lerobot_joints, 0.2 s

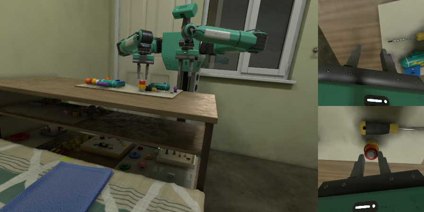R joints 80 6 -78 70 76 -97 -146, 660 40 853, 0 -1 -100, -47 88 -1, 30. L joints 88 50 -86 104 89 -93 48, 579 256 890, -1 0 -100, -10 -99 0, 46. Torso joints 531. Camera 1447 623 921, -84 -49 -23, -52 85 8
{"right_j1.pos": 79.7, "right_j2.pos": 6.3, "right_j3.pos": -77.6, "right_j4.pos": 70.1, "right_j5.pos": 76.1, "right_j6.pos": -96.9, "right_j7.pos": -146.2, "right_grip.pos": 28, "left_j1.pos": 88.0, "left_j2.pos": 49.8, "left_j3.pos": -85.9, "left_j4.pos": 104.1, "left_j5.pos": 89.5, "left_j6.pos": -93.0, "left_j7.pos": 48.3, "left_grip.pos": 42, "t1.pos": 531.5}

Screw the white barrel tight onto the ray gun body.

{"right_j1.pos": 79.9, "right_j2.pos": 6.5, "right_j3.pos": -78.9, "right_j4.pos": 70.0, "right_j5.pos": 76.7, "right_j6.pos": -95.8, "right_j7.pos": -146.1, "right_grip.pos": 28, "left_j1.pos": 87.9, "left_j2.pos": 49.9, "left_j3.pos": -85.9, "left_j4.pos": 104.2, "left_j5.pos": 89.4, "left_j6.pos": -93.0, "left_j7.pos": 48.3, "left_grip.pos": 42, "t1.pos": 532.3}
